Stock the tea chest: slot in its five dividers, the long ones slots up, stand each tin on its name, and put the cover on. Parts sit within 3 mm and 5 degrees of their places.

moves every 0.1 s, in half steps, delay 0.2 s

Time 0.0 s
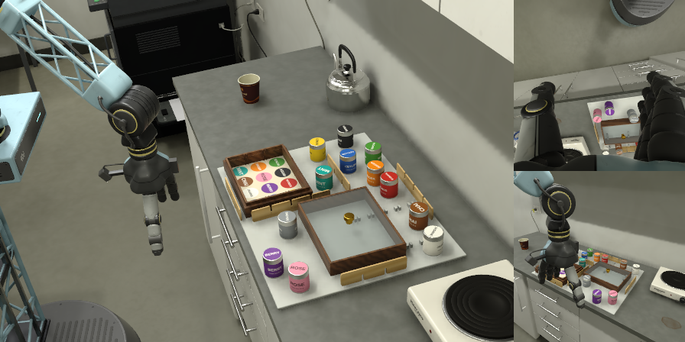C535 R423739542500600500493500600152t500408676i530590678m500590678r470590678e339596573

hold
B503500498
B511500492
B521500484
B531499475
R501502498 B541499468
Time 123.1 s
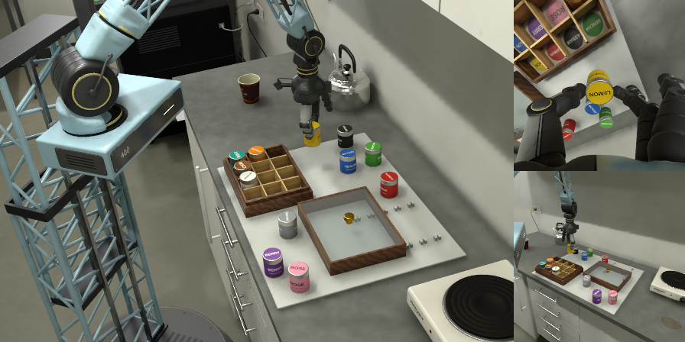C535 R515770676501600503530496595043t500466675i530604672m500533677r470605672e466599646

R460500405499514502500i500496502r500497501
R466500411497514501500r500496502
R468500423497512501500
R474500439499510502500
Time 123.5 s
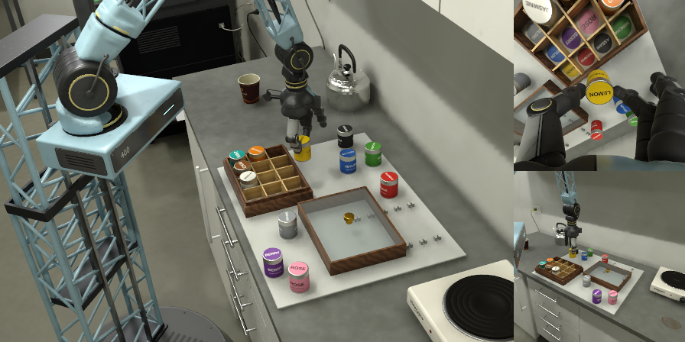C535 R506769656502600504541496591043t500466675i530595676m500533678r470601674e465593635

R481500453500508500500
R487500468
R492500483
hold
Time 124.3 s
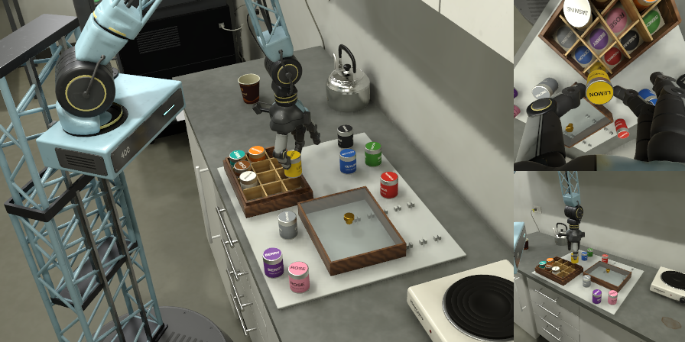C535 R500769640502600503549497587043t500466675i530595676m500533678r470596676e465590626

hold
hold
R502514496503500499500
R502530494507500499500
R502546496
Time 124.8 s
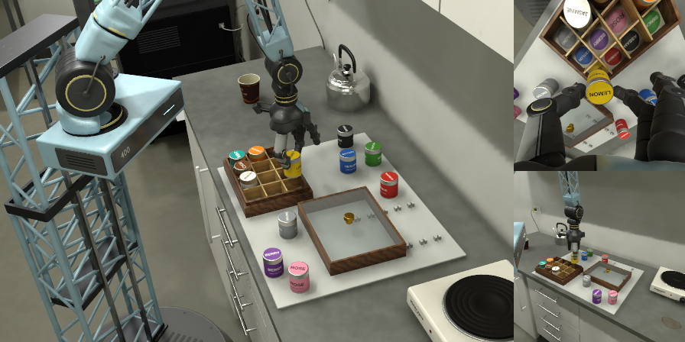C535 R500770640501600503549497587043t500466675i530595676m500533678r470596676e465590626

R501554498
R499556502
R500548500
R499536497
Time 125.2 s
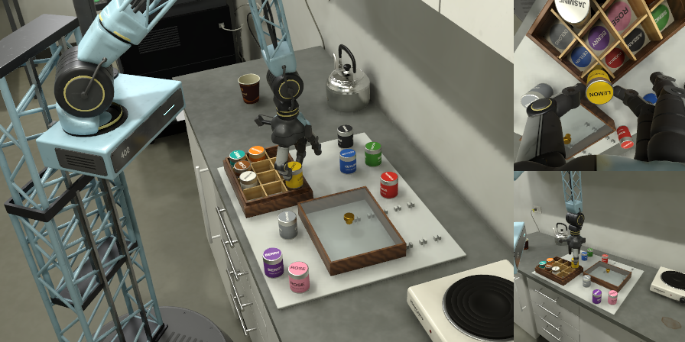C535 R500780639502600506549494587043t500466675i530595676m500533678r470596676e473597623

R498522499
R499510502
R500502500
hold
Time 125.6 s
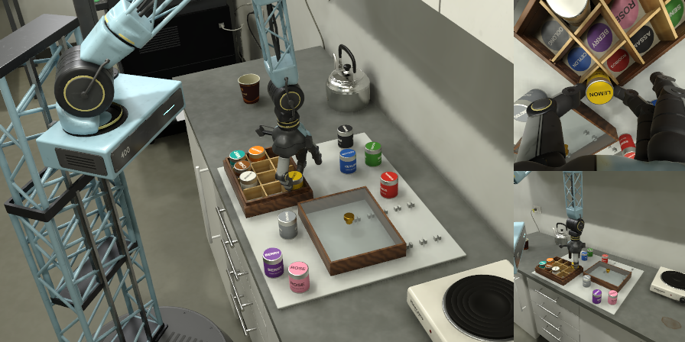C535 R500787639502600506549494587043t500466675i530595676m500533678r470596676e479604624

hold
R500502500t500511498m500483496r500499500
Rt500504499m500494499
Rt500499500m500500501r500501500
Rm500500499r500501500
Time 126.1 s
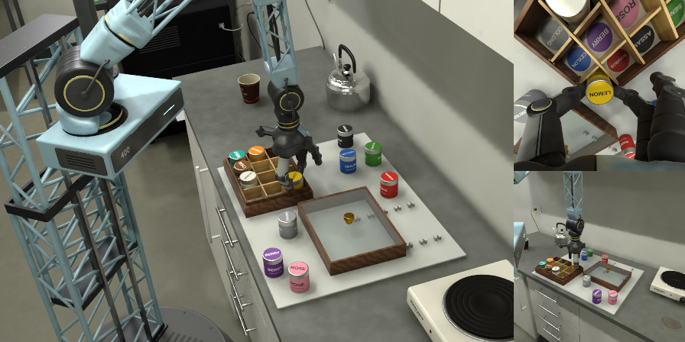C535 R500787639502600506549494587044t500466675i530595676m500533678r470596676e479605624

Rt500499500m500500499
R500500500t500498500m500500499
R500490500t500496500m500502500
R499476497t500491500i500510495m500506500r500509495
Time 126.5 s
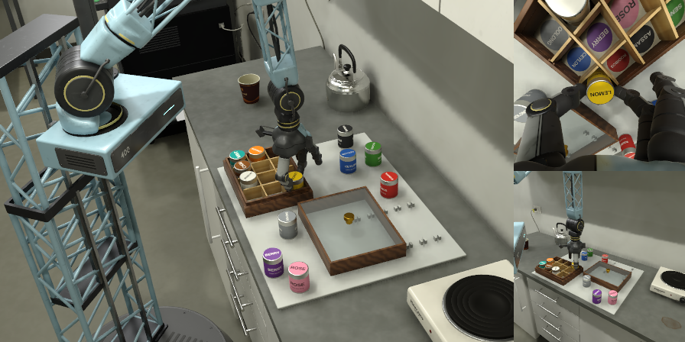C535 R500787639502600506549494587047t500465675i530595676m500536678r470597676e479605625

R497462488t500489500i500517491m500509500r500516491
R495456472t500492500i500519489m500507500r500516490
R492466442i500515489r500515490
R489480415i500511491r500512491
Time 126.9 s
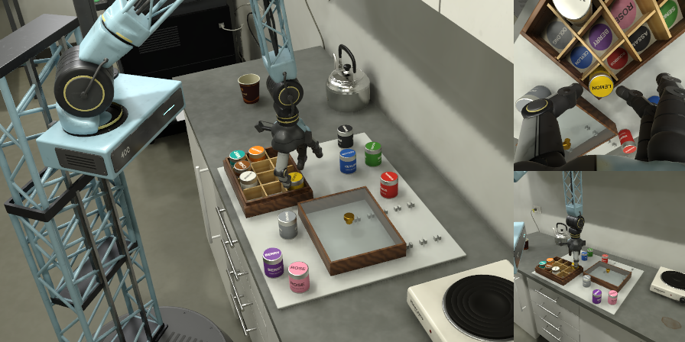C535 R500782638502600506549494587062t500457675i530607670m500542678r470608670e476601623

R488492397497500501500i500510492r500510492
R487498394r500506495
R485502402i500504497
R487504409498500499500r500502498
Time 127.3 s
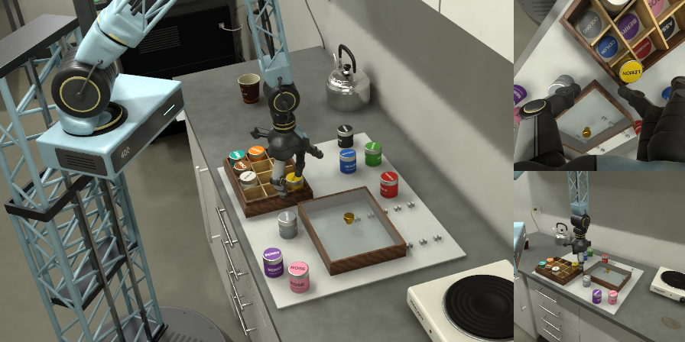C535 R497778619502600505549495587066t500454675i530623659m500544678r470622659e473596610

R490506426
R492508449497500501500
R496510470
R497510486
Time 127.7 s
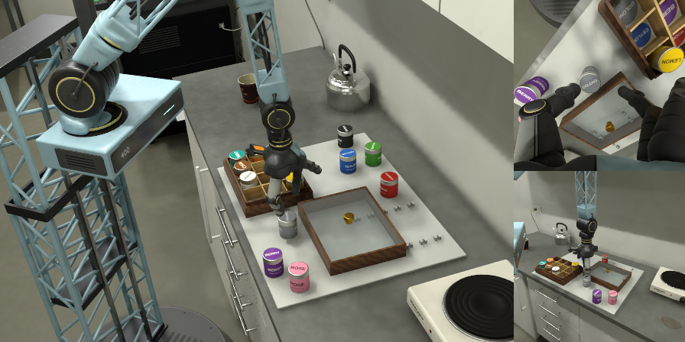C535 R494779602502600504549495587066t500454675i530625657m500544678r470624657e473596595

hold
hold
R500500500
hold
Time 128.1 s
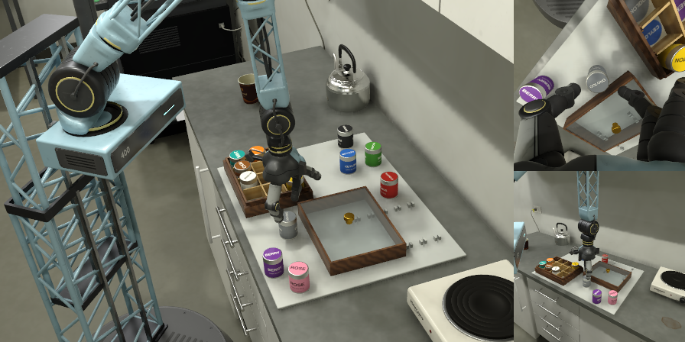C535 R494780599502600504549496587066t500454675i530625657m500544678r470625657e474597593

hold
hold
R498516499t500503500m500497500
R499532497t500505500m500495500
R501540498
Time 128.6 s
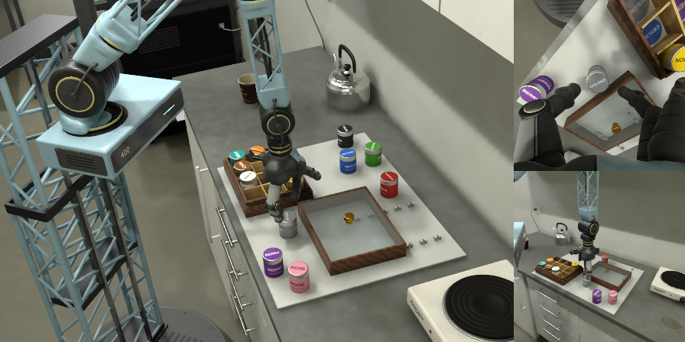C535 R494780599502600503549496587066t500454675i530625657m500544678r470625657e474597593

R501536498t500504500m500495500
R498524499t500504500m500495500
R500514500t500504500m500495500
R500506500t500504500m500495500
